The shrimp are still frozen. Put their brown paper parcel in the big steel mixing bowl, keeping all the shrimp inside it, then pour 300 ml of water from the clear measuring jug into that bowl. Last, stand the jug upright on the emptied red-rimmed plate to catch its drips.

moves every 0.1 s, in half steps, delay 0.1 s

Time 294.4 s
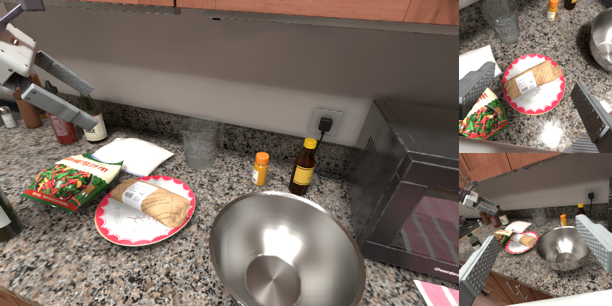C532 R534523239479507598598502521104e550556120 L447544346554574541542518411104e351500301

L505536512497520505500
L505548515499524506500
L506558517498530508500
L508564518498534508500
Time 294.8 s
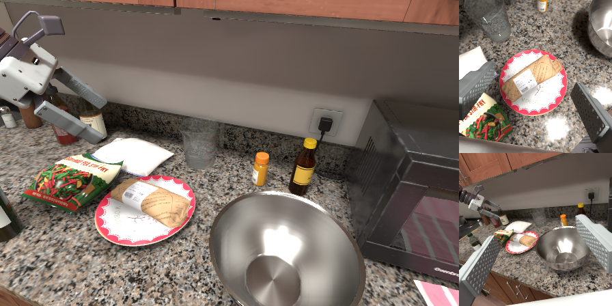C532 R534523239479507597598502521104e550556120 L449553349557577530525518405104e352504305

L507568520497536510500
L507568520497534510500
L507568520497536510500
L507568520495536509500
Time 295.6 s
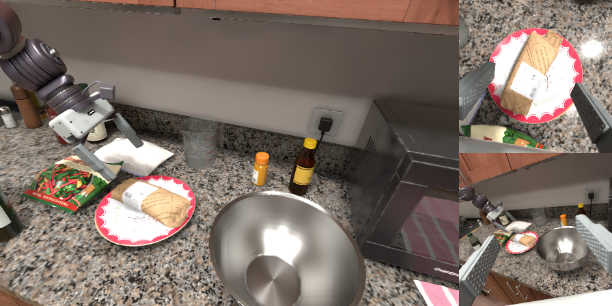C532 R534523239479507598598502521104e549556120 L452583359553585495472512405104e367513322

L502548513499526506500
L501540510499520506500
L500528507500516504500
L501516503501510503500
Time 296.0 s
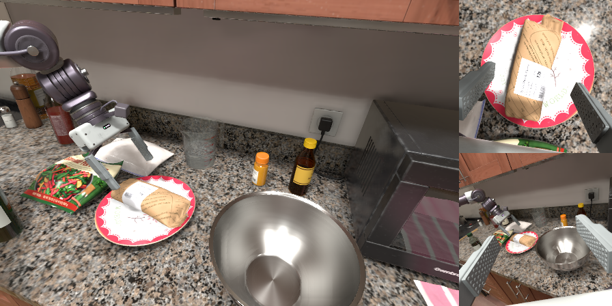C532 R534523239479507598598502521104e549556120 L453592361548587485457509410104e375520329

L500508500501504503500
hold
hold
hold
hold
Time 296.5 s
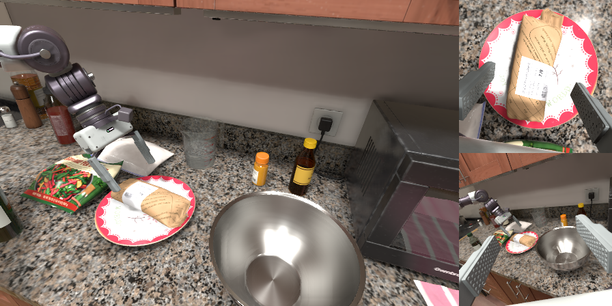C532 R534523239479507598598502521104e549556120 L453593362546587485455509411104e377521330

L499496497
hold
L499496495
hold
hold
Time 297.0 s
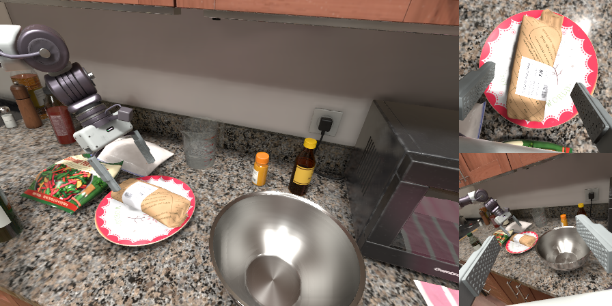C532 R534523239479507597598502521104e549556120 L453593362547587485455509411104e377521329

hold
L501506498497500501500
L505514499
L511528497494502503500
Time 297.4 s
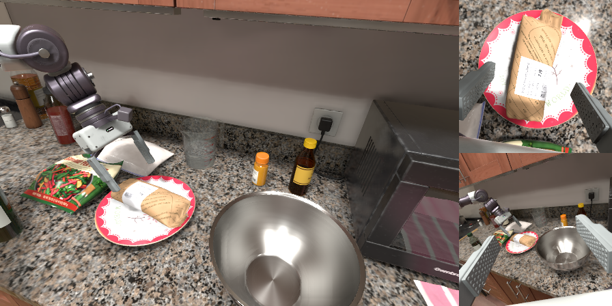C532 R534523239479507598598502521104e549556120 L453594362546587484455507411104e378522330

L516540496493500505500
L520548493493500505500
L521552491494500503500
L520548489
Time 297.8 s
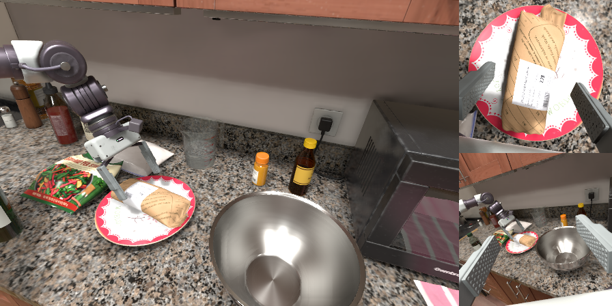C532 R534523239479507598598502521104e549556120 L456603361544587479454501411104e385528333

L520542489
L517534487500500500500
L513528489
L511518493
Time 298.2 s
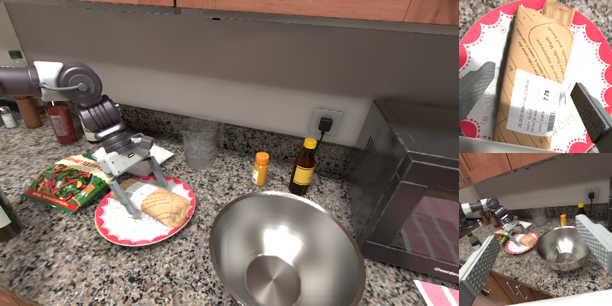C532 R534523239479507598598502521104e549556120 L460612359543587477454500411104e387532334

L506510494
L502504497
hold
hold
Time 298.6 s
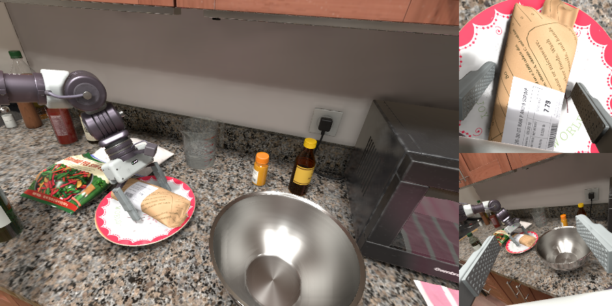C532 R534523239479507598598502521104e549556120 L462614359543587478454500411104e388533334

hold
L499498497500500500460
L499498497500500500460
L499498497500500500460
L499498497500500500460
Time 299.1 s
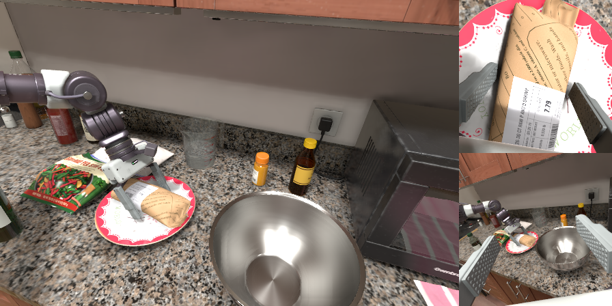C532 R534523239479507597598502521104e549556120 L462614359543587478454500411090e388533335

L499498497500500500460
L499498497500500500460
L498496496502500501490
L498496496502500501490
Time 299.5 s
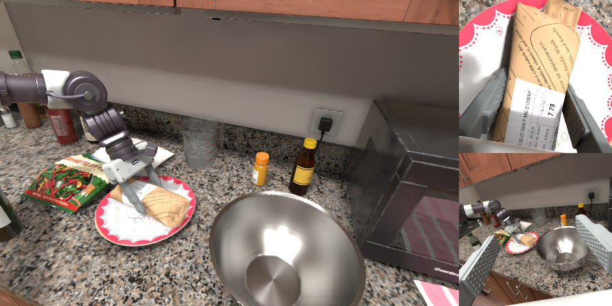C532 R534523239479507597598502521104e549556120 L462614359543587477454500411056e388533335

L499498497500500500490
L499498497500500500490
L499498497500500500490
L499498497500500500490
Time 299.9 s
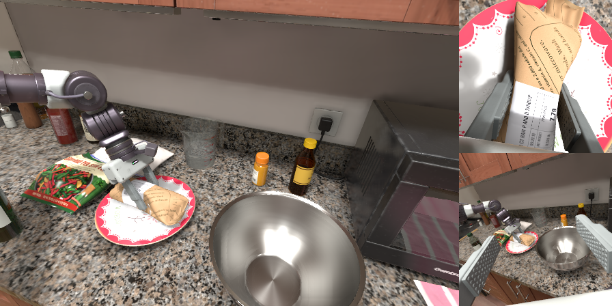C532 R534523239479507597598502521104e549556120 L462614359543588478454500411049e388533335

L499498497500500500490
L499498497500500500490
hold
hold
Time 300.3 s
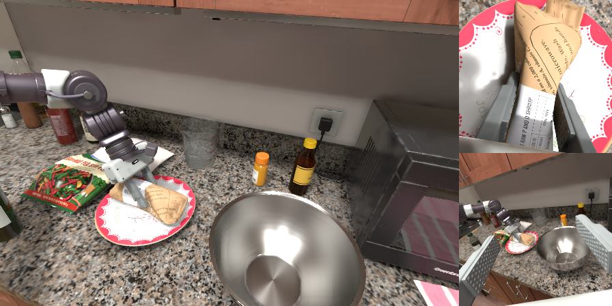C532 R534523239479507598598502521104e549556120 L462614359543587477454500411036e388533335

hold
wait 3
L498494499
L499488497
L502474497
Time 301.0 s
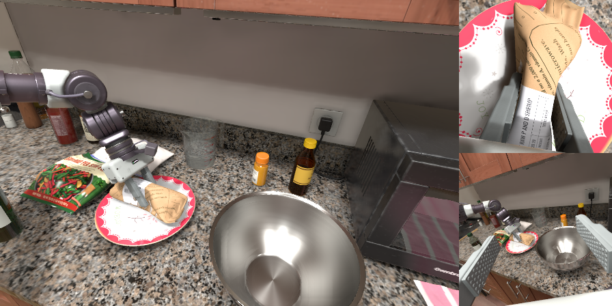C532 R534523239479507597598502521104e549556120 L462613359543587477454500411035e388533335

L506460494500498500500
L513442489501496498500
L522428482501494498500
L532414477500492500500
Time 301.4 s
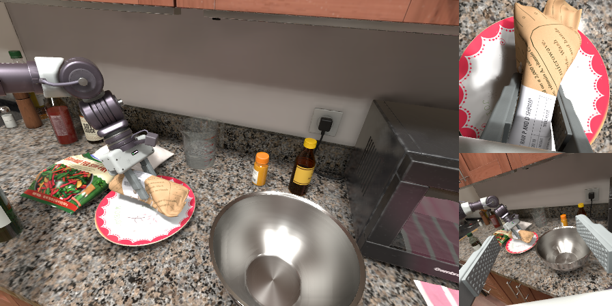C532 R534523239479507597598502521104e549556120 L465603357544587479457500410035e387530334

L541410473500488500500
L551414467500486500500
L559420462500486500500e528494511
L566434457500486500500e540492518
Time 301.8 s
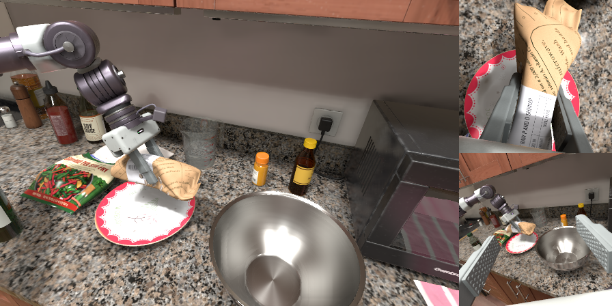C532 R534523239479507597598502521104e549556120 L475585351545587483465500406035e390527336

L572448454500484500500e544488516
L581466447498484499500e554490519
L587478444498482499500e562486520
L592488440500482500500e574484519
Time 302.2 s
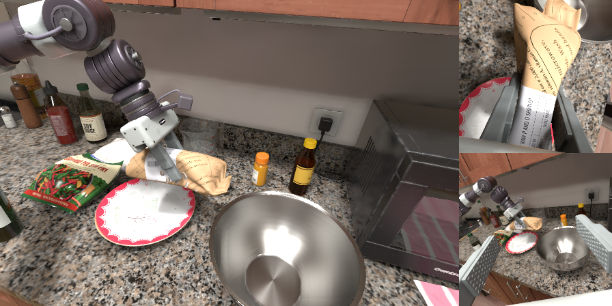C532 R534523239479507598598502521104e549556120 L491578341547588489477500403035e400525339

L595492439500482500500e583478515
L595496439500480500500e592478516
L594494441501480498500e598480510
L593494438501480498500e605486505
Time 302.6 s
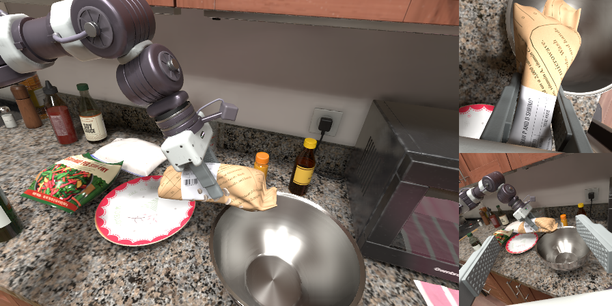C532 R534523239479507598598502521104e549556120 L511578329548588496490500400035e419520342

L591496442498482499500e609474495
L587500444498482499500
L576508451500484500500
L558524459501488498500
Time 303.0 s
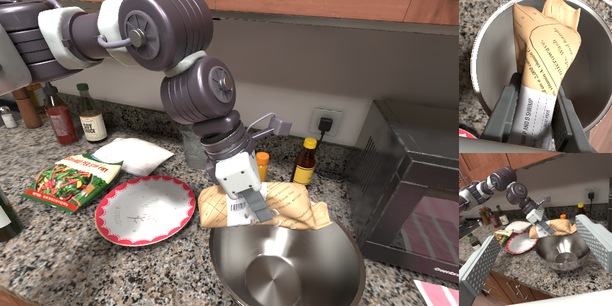C532 R534523239479507598598502521104e549556120 L530578317548588501503500400035e441517340

L542538471501490498500
L524554482
L512562491500496500500
L502566497
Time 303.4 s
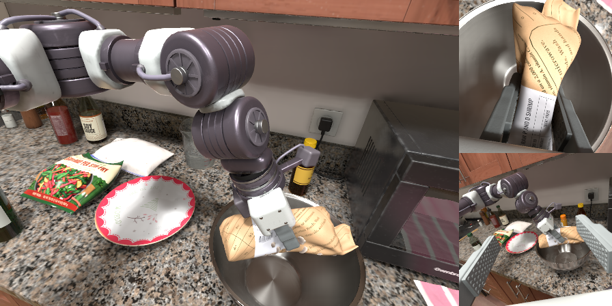C532 R534523239479507598598502521104e549556120 L537589313548588504508500400035e450523338

L497562498
L496552500
L496542500
L496530500
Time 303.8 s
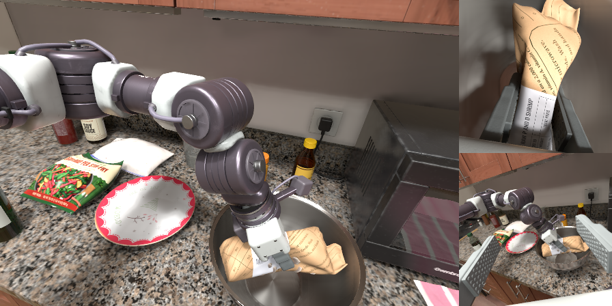C532 R534523239479507598598502521104e549556120 L537601313548588504509500400035e449530337

L497520501
L498512499
L498506499
hold
